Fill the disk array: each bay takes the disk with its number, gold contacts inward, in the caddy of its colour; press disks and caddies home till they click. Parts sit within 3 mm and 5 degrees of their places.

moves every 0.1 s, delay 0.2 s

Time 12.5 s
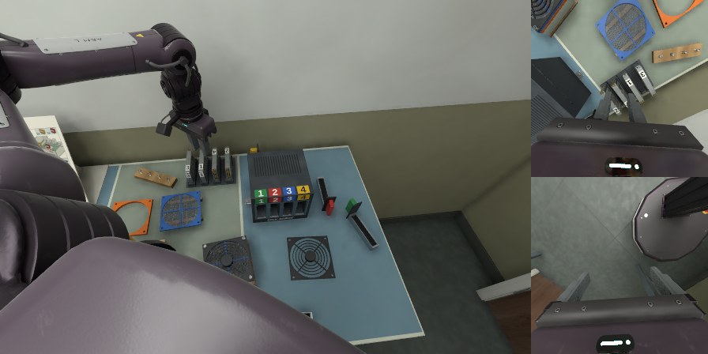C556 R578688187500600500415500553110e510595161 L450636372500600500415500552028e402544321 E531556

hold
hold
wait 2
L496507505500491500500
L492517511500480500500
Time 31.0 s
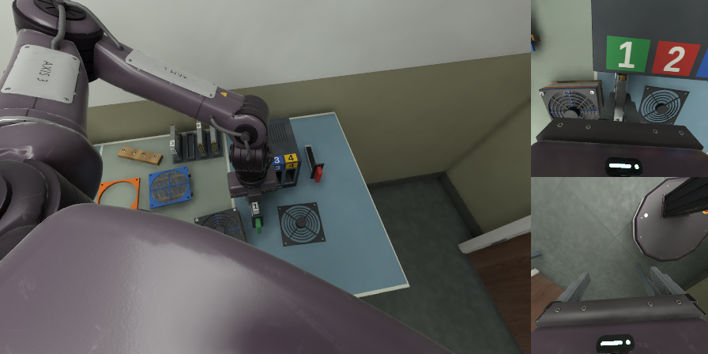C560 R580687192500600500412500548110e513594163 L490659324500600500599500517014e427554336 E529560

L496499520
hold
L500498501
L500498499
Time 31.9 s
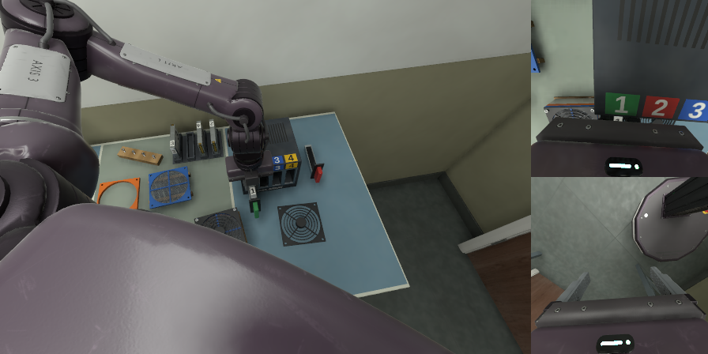C560 R580687192500600500412500548110e513594163 L489659334500600500598500518014e425553335 E529560

hold
hold
L500493496
L501479490
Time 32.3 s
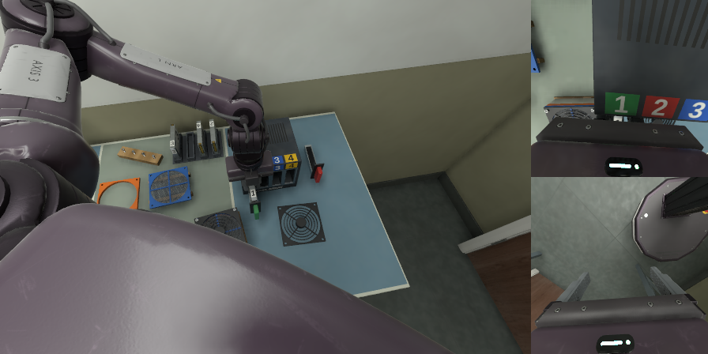C560 R580687192500600500412500548110e513594163 L489659334500600500598500518022e425553335 E529560

L503472480
L505475470
L507485462
L508498456
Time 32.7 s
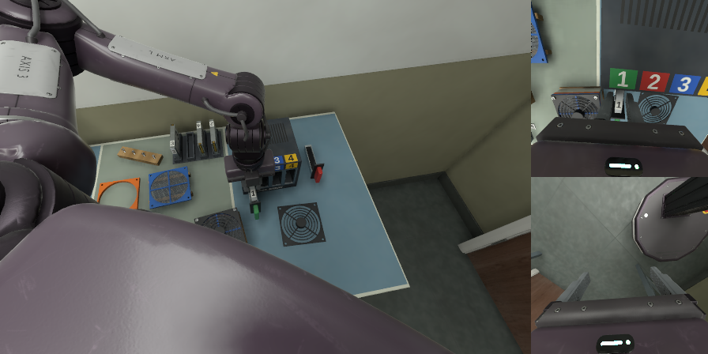C560 R580687192500600500412500548110e513594163 L490650328500600500598500518022e423550335 E529560

L507515462
L504536479
L500540498e509519501
L496522514e497505499
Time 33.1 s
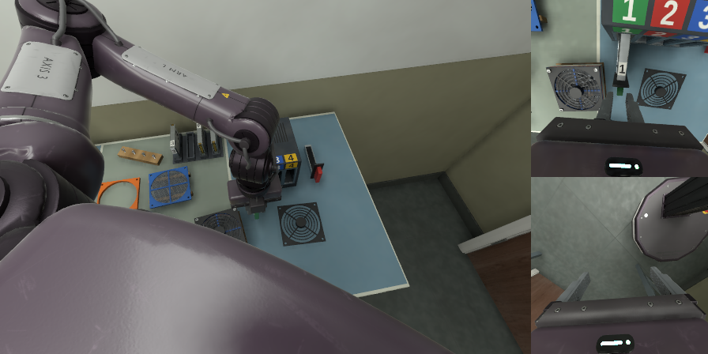C560 R580687193500600500412500548110e513594163 L493653313500600500598500518022e430553337 E529560

L494503526
L493496533
L493496535501500500493
L494498532
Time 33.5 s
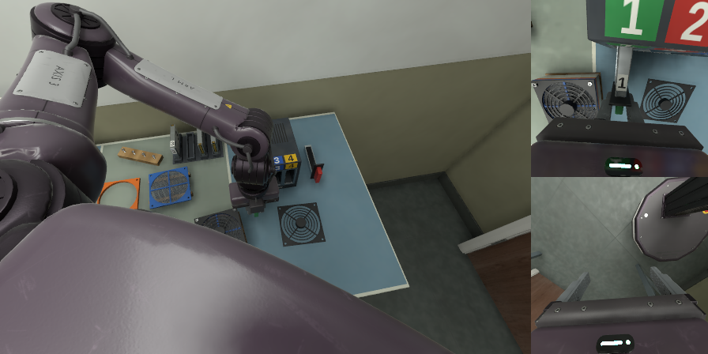C560 R580687193500600500412500548110e513594163 L491661320500600500598500518022e430557337 E529560

L495499528
L495499523
L496498518500500500484
L496499517
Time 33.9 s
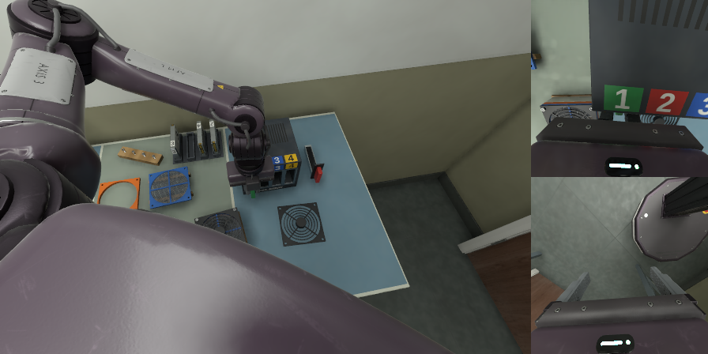C560 R580687193500600500412500548110e513594163 L489661333500600500598500518015e426555336 E529560

L496499521
hold
L497499520
hold
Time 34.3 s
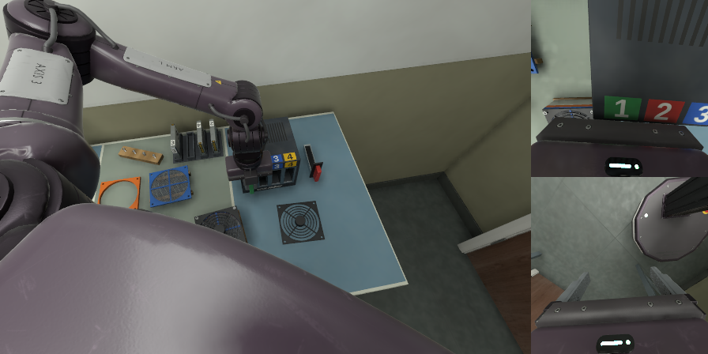C560 R580688194500600500412500548110e512594166 L488661337500600499599500517011e424555338 E529560

hold
L498499509
L500499500
L501499497
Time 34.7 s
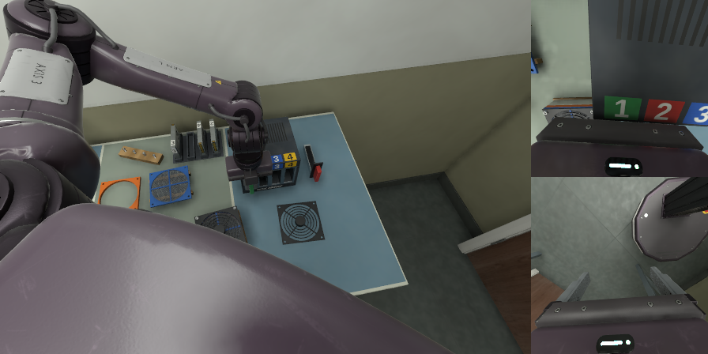C560 R580687194500600500412500548110e512594165 L488661337500600499599500517011e424555338 E529560

L501499496
L500499496
hold
hold
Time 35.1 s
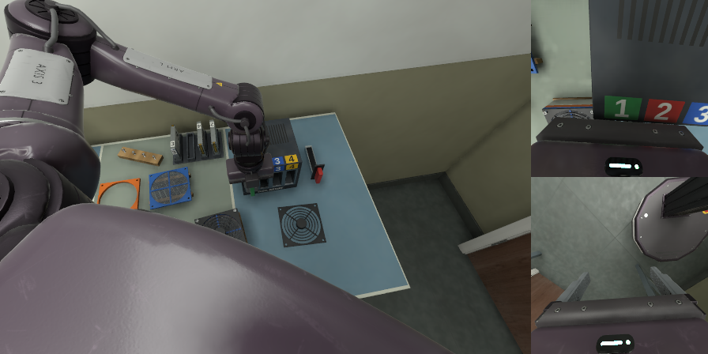C560 R580687192500600500412500548110e513594162 L489660333500600499599500517011e425555335 E529560

hold
L501499496501500500510
L501499496501500500506
hold
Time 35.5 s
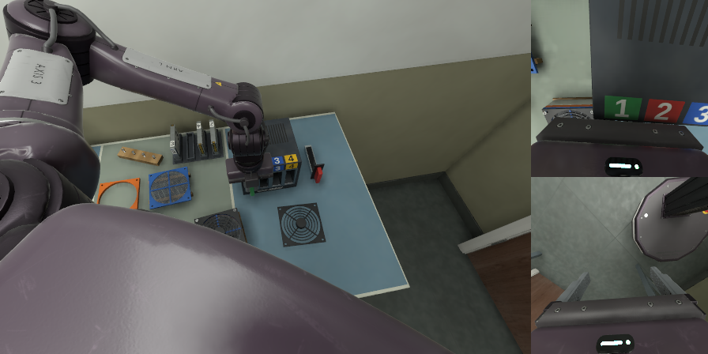C560 R580687192500600500412500548110e513594162 L489660334500600499599500517011e425555335 E529560

hold
L500498497
L500488496e500493500
L500476495500498500511e497488499
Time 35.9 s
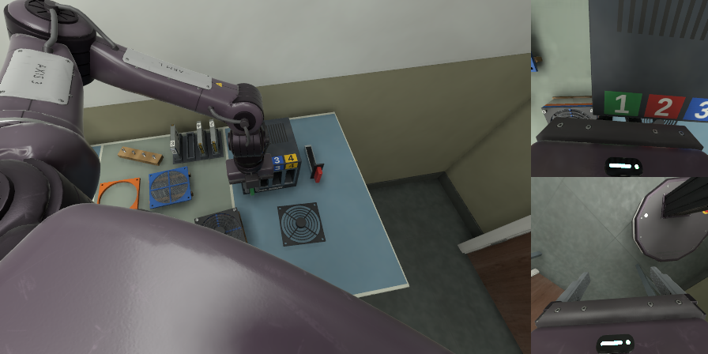C560 R580687192500600500412500548110e513594163 L489660333500600500599500517017e425555335 E529560

L500466493500491500500e493486498
L499459493500482500500e490485495
L495458498500472500500e487484494
L489463504500465500500e483482491
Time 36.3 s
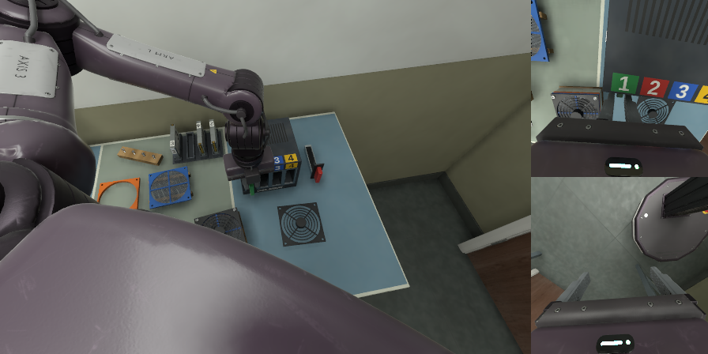C560 R580687192500600500412500548110e513594163 L489651331500600500597500523017e423550335 E529560

L482475513500461500500e481487489
L478487519500459500500e480496488
L477497522499458500500
L478504522499458500500
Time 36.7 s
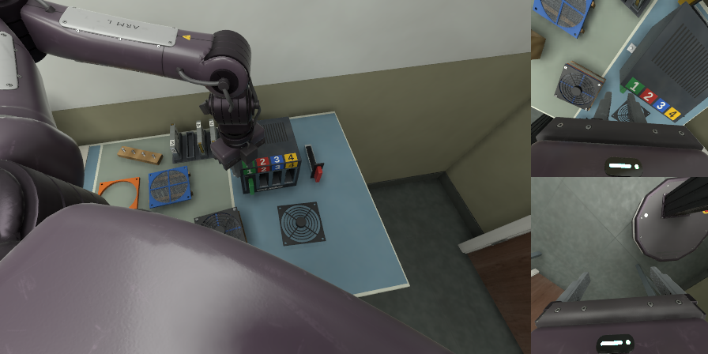C560 R580687193500600500412500548110e513594163 L483635335500600501569499572028e415544331 E529560

L479507522500458500500
L480508522500457501500
L482508522500457501500
L483508522501458500500e496502496
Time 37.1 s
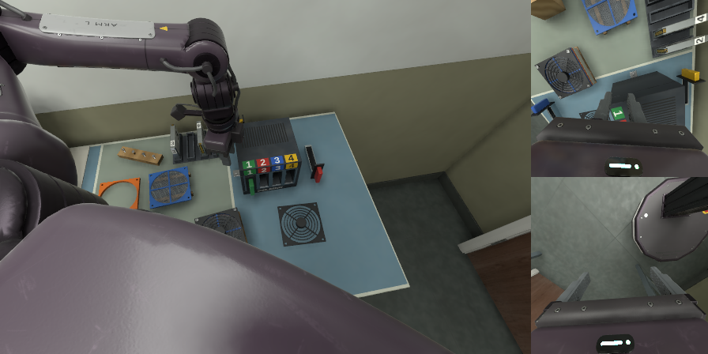C560 R580687193500600500412500548110e513594163 L475637344500600500520500598028e408546326 E529560

L484508523501458500500e498501498
L485508524500458500500e500502500
L486509525500458500500
L487509526501458500500
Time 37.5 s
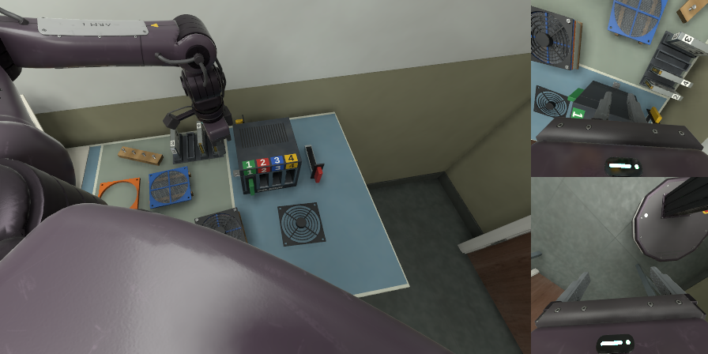C560 R580687193500600500412500548110e513594163 L467641356500600500449500586028e405547324 E529560

L488508528501458500500
L489509530500459500500
L490510534500460500500
L491510535500462500500e517504511
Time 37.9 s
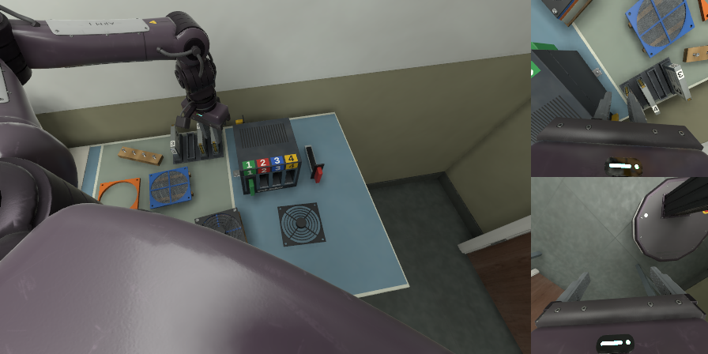C560 R580687193500600500412500548110e513594163 L461646368500600500407500538028e407549325 E529560

L492509531501471500500e516503510
L494506523501480500500e513504508
L497503511501490500500e508501506
L499500503501497500500e503500502
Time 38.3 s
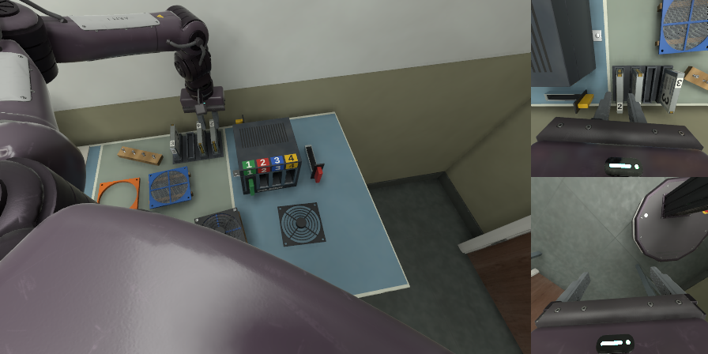C560 R580687192500600500412500548110e513594163 L457650383500600500401500488028e413551330 E529560

hold
hold
L501509499
L501520499
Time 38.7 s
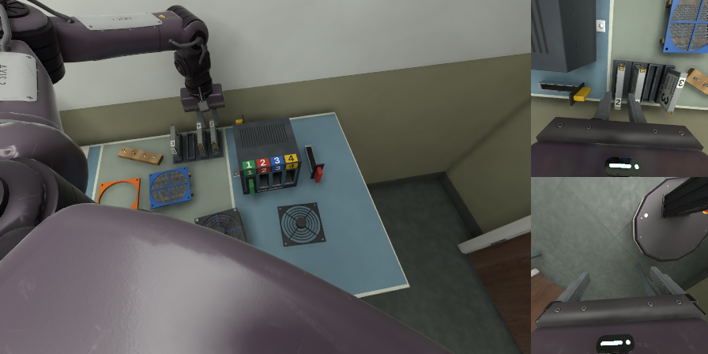C560 R580687192500600500412500548110e513594163 L456651385500600500402500482028e415552331 E529560

L501524498
L501522499500500501500
L500513499
hold
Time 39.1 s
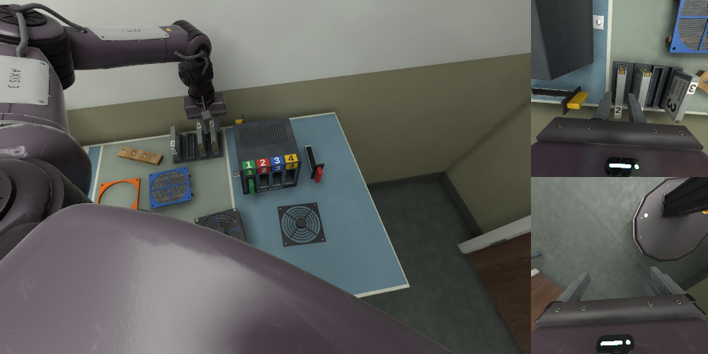C560 R580687192500600500412500548110e513594163 L456659385500600500402500483028e417555332 E529560

hold
L500498498500500500472
hold
hold
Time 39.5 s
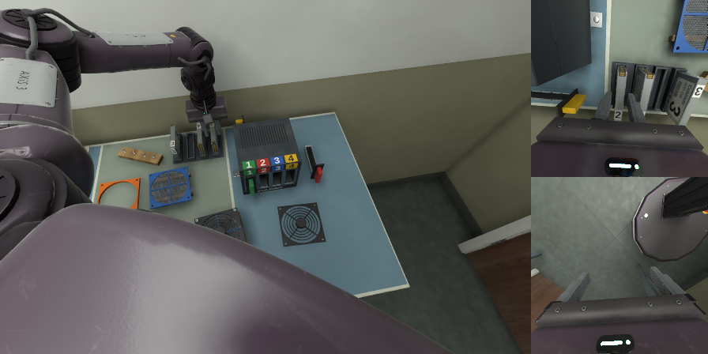C560 R580687192500600500412500548110e513594163 L456662385499600500402499483028e419556332 E529560

hold
hold
hold
hold
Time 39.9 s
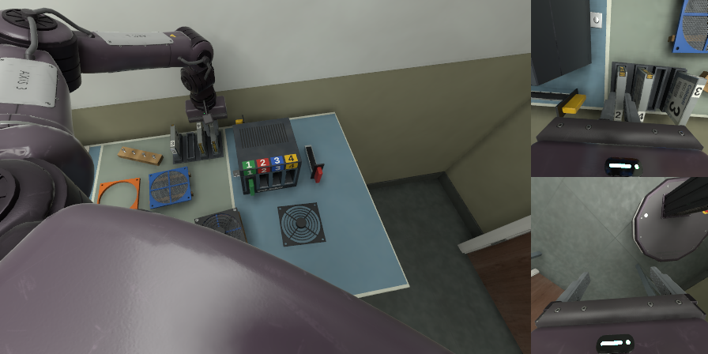C560 R580687192500600500412500548110e513594163 L456662385499600500402499483014e419556332 E529560

hold
L501488499
L501475499
L503461500
L505453498500502500500
L511449497500509500500e496480499
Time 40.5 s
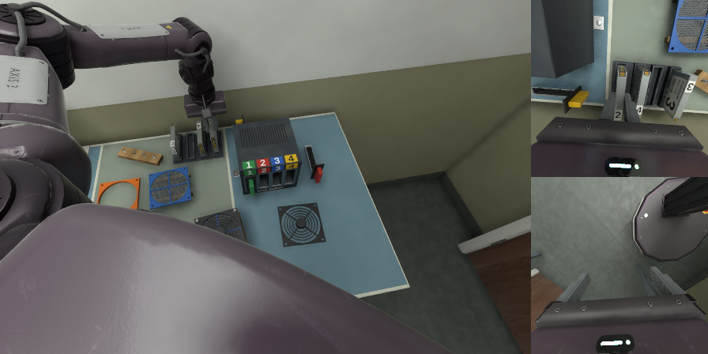C560 R580687192500600500412500548110e513594162 L456655384499600500402499483014e417554331 E529560

L516450496500518500500e504472501
L523455495500526500500e510469503
L529460494500532500500e515470504
L534468492500535500500e521474506
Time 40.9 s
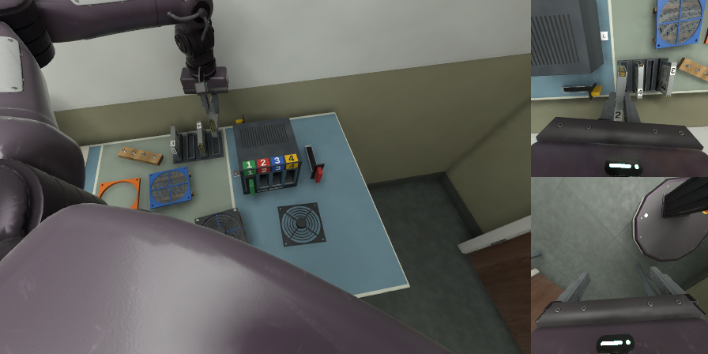C560 R580687192500600500412500548110e513594163 L461636384500600500400500497014e416545331 E529560

L537476492500537500500e524480507
L538483492500539500500
L539488492500539500500
L539492492500539500500
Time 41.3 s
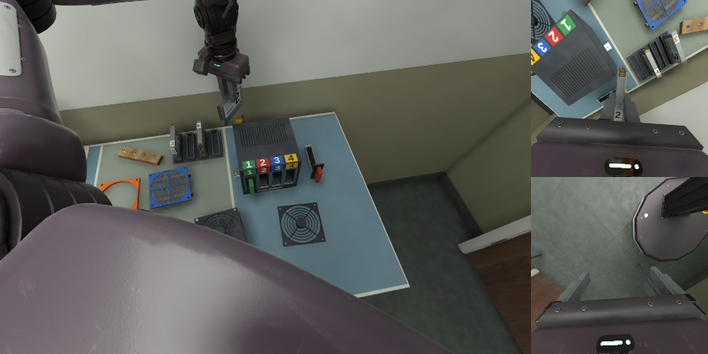C560 R580687192500600500412500548110e513594163 L475622382500600500412500547014e423534333 E529560

L540495492500540500500
L539498492500540500500e533492505
L539500491500541500500e534491503
L538500492500541500500e534493502
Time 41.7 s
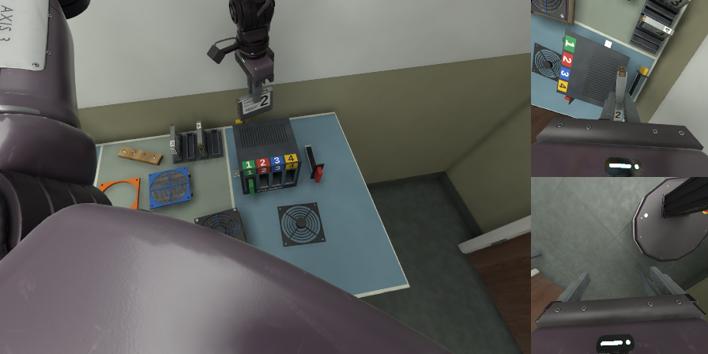C560 R580687192500600500412500548110e513594163 L494619378499600500462500592014e435530336 E529560

L538501492500540499500e533499502
L538503492500540499500
L538504492501540500500
L539504493501540500500
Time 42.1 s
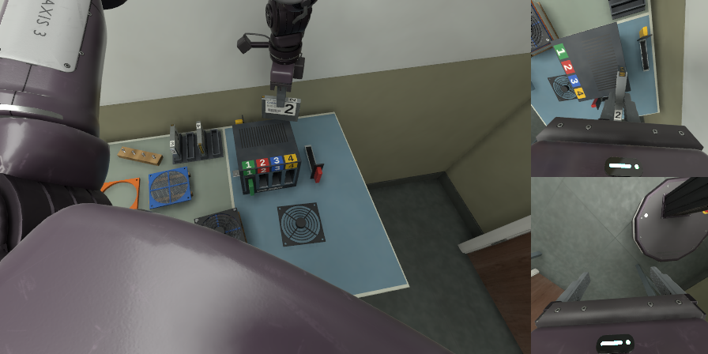C560 R580687192500600500412500548110e512593163 L511620375500600499522501597014e450528337 E529560

L540507492500539500500
L540510492500538500500
L540515493500537499500e541513492
L537523494500535499500e538525493
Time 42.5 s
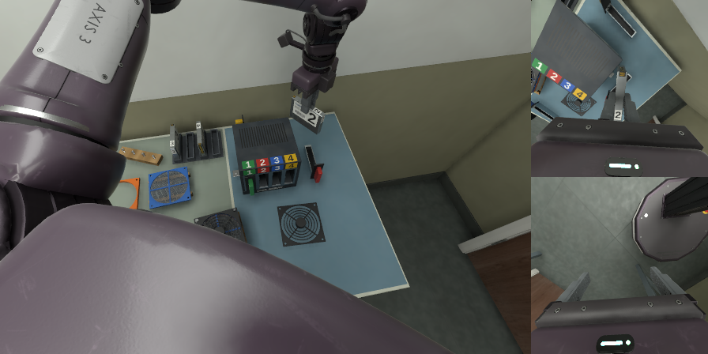C560 R580687192500600500412500548110e512594163 L528623372499600500574501568014e466528335 E529560

L531531494501532500500e535530492
L523530496501524500500e528528492
L515522497500516499500e520525492
Re502500499 L507511498500508499500
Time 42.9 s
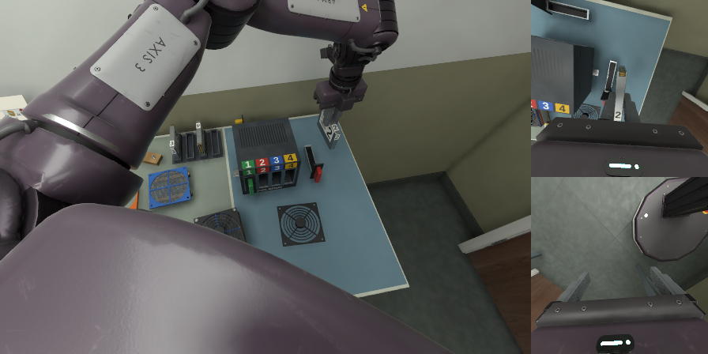C560 R580687192500600500412500548110e512593163 L544635369499600500597501523014e483537332 E529560

hold
L498498500
hold
hold
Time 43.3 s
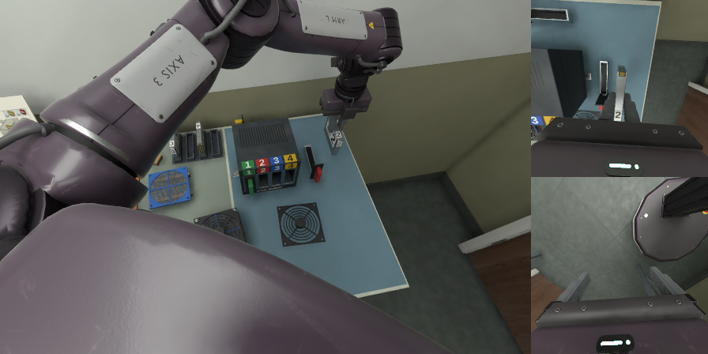C560 R580687192500600500412500548110e512593162 L547639369500600500599500513014e488543330 E529560

hold
L498499499
L497499499
hold
hold
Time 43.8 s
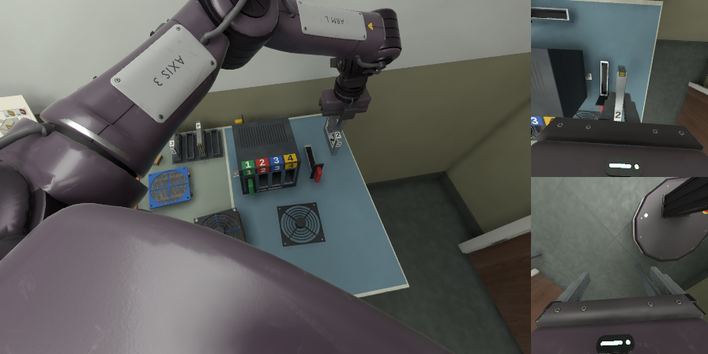C560 R580687192500600500412500548110e512593162 L547640369500600500599500513014e488543330 E529560

hold
L488502499
L477507497
L472518493
L475529489
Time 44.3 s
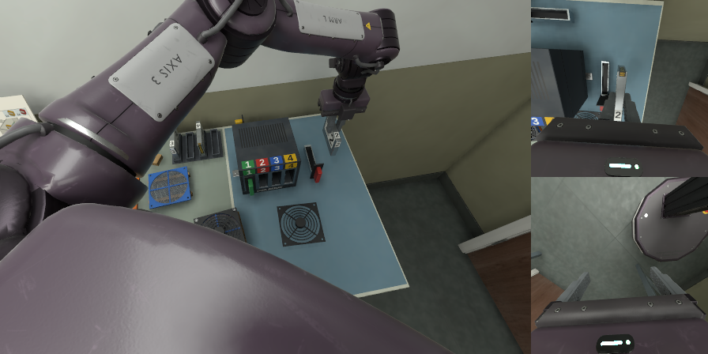C560 R580687192500600500412500548110e512593163 L545640369500600500599500513014e485543331 E529560

L484531491
L494525496
L499520499
L500518499
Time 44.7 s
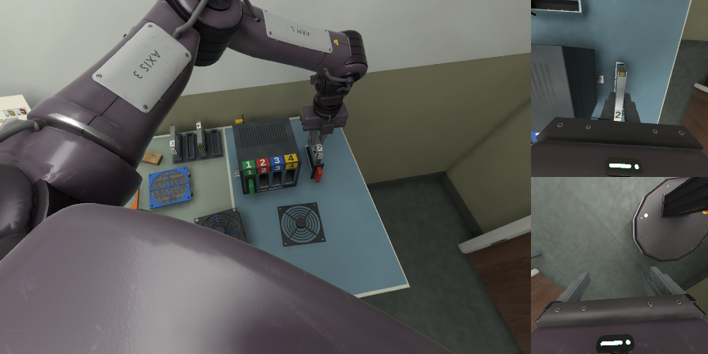C560 R580687192500600500412500548110e513593162 L536651366500600500599500513014e477546335 E529560

L499517499
L498517499500500500500
L499514500
L499515500
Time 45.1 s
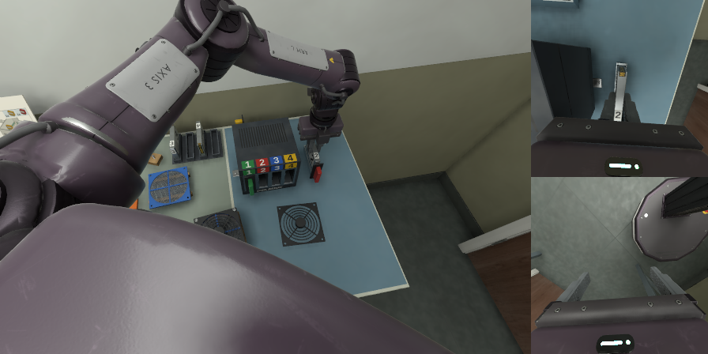C560 R580687192500600500412500548110e512593163 L535660366500600500599500513014e478552335 E529560

L499516500
hold
hold
L498495499
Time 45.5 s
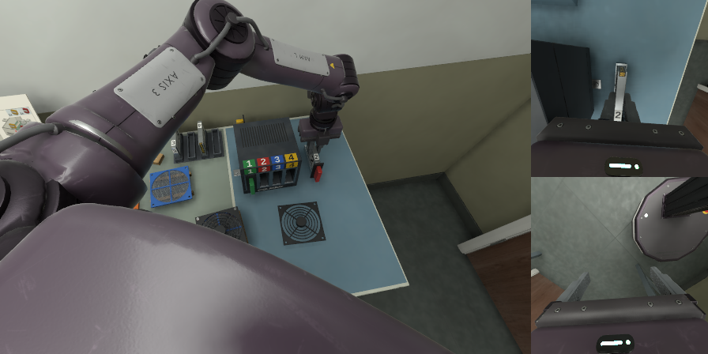C560 R581687194500600500412500548110e513594165 L536662368500600500599500513014e481555336 E529560

L498473498
L498451496
L495443489
L491443482
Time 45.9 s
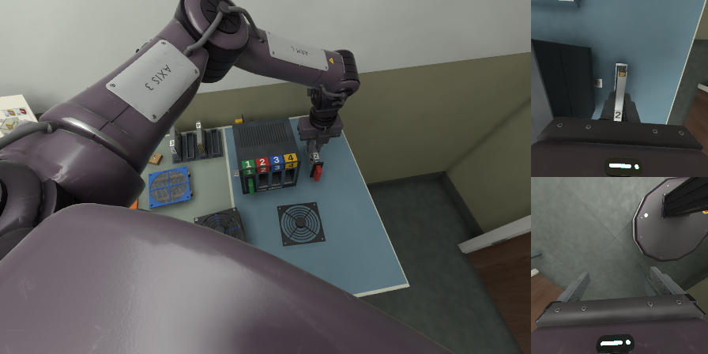C560 R580687192500600500412500548110e512594162 L535657366500600500599500513014e477550335 E529560

L489447477
L487454471500499500500
L485460465
L482467459499499500500e475479498
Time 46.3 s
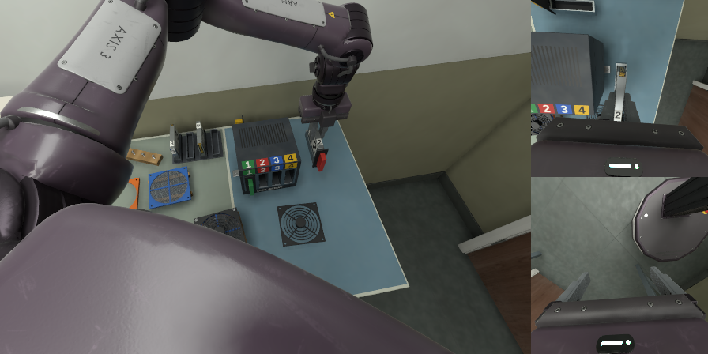C560 R580687192500600500412500548110e512593163 L532634360500600501599500513014e467536337 E529560

L479474455499498500500e476476495
L475484452
L472495451499499501500
L471511458
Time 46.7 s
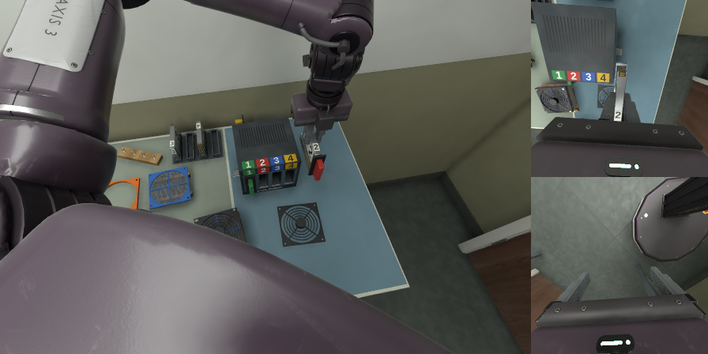C560 R580687192500600500412500548110e512593162 L525620343500600501599500515014e455526336 E529560

L471526468499499500500
L473539480e487518504
L476547489e492526505
L478550494e493531505
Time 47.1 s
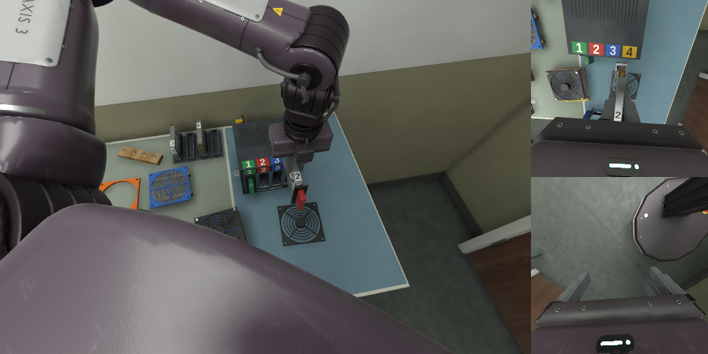C560 R580687193500600500412500548110e513594163 L513624325500600500599500517014e445528337 E529560

L480548496
L484539497
L487528497
L493514498
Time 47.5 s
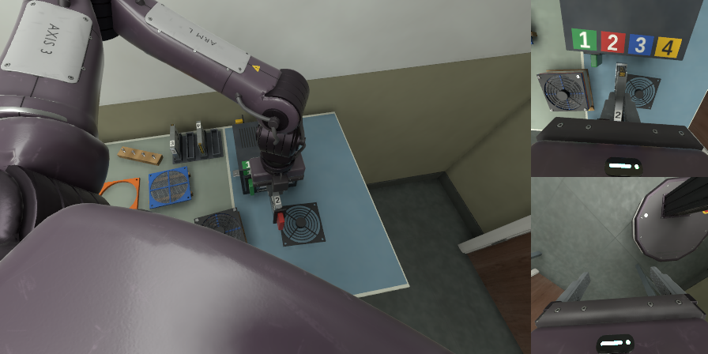C560 R580687192500600500412500548110e513594163 L504643322500600500599500517014e442540339 E529560

hold
hold
hold
hold
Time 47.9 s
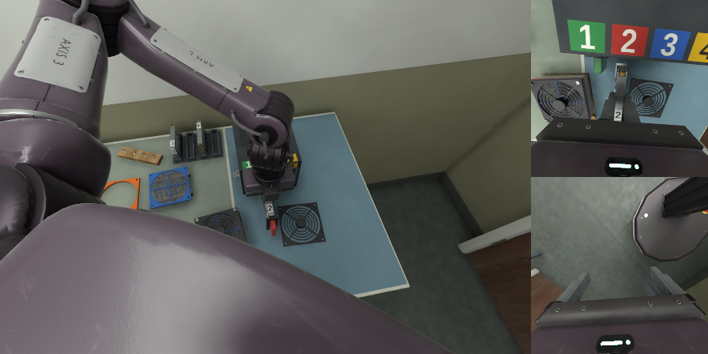C560 R580687192500600500412500548110e513593163 L500654322500600500599500517014e441545339 E529560

L500499499
L501499499
hold
hold
hold
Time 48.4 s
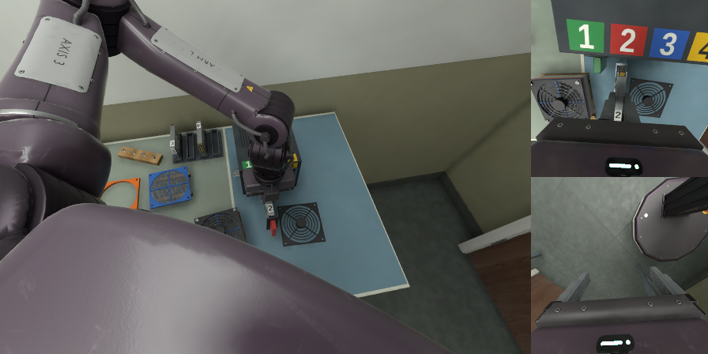C560 R580687192500600500412500548110e513594163 L500654322500600500599500517014e441545339 E529560

L498498506
L497499513
L496499517501499500500
L496499519
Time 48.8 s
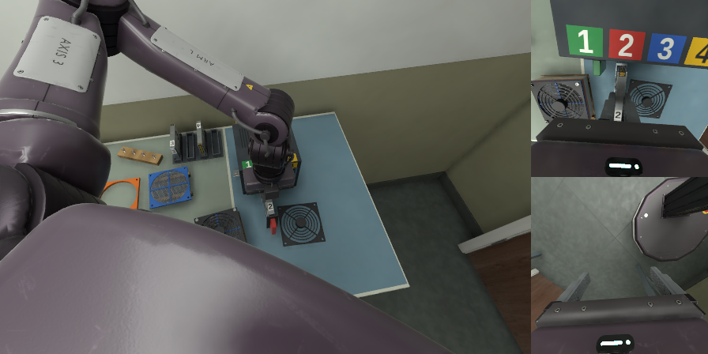C560 R580687192500600500412500548110e513594163 L500654324500600500599500517014e440545339 E529560

L496498523e489506498
Re500500500 L495498523
L496498514
L499498504
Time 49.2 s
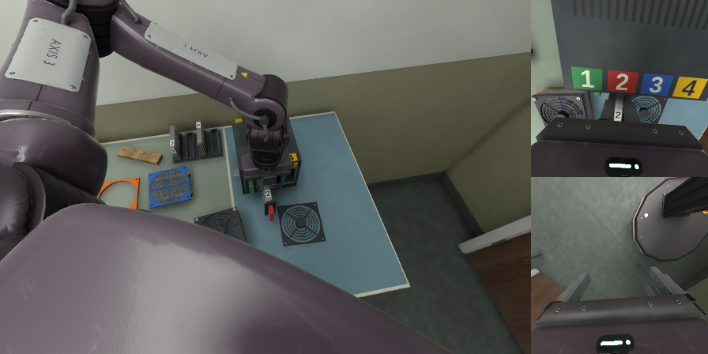C560 R580686192500600500412500548110e513593163 L499653332500600500598500518014e437545339 E529560

hold
hold
L500499499500500500510
L500499499500500500509
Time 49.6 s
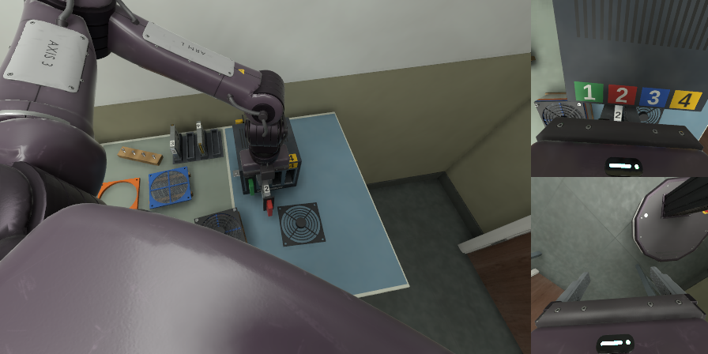C560 R580687192500600500412500548110e513594163 L498654336500600500598500518014e436545338 E529560

L500499499
hold
hold
hold
hold
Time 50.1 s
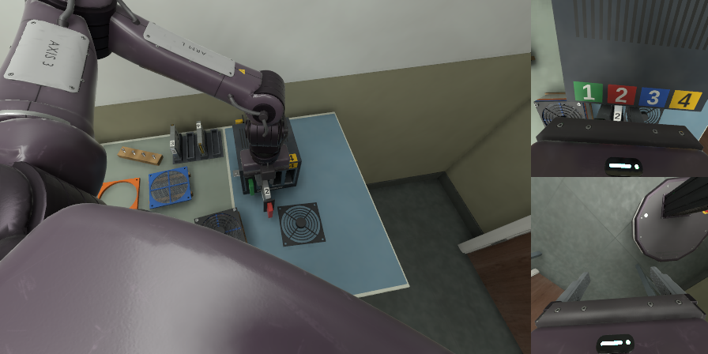C560 R580687192500600500412500548110e513594163 L498654336500600500598500518023e436545338 E529560

L500495494
L502489486
L504484474
L506484465
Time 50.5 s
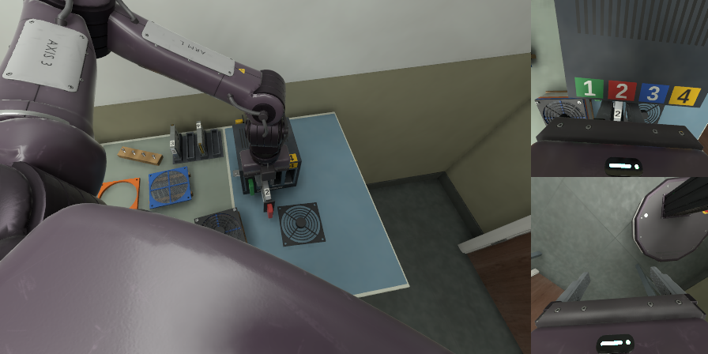C560 R580687192500600500412500548110e513594162 L498653334500600500598500518023e436545338 E529560

L507492459
L508505457
L505527470
L502542488
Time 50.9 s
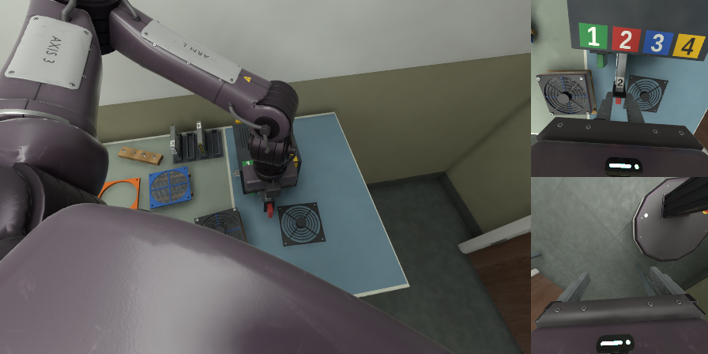C560 R580687193500600500412500548110e513594163 L501648319500600501598500518023e439544339 E529560

L497532507
L494511522
L493498531
L493496536500500500493
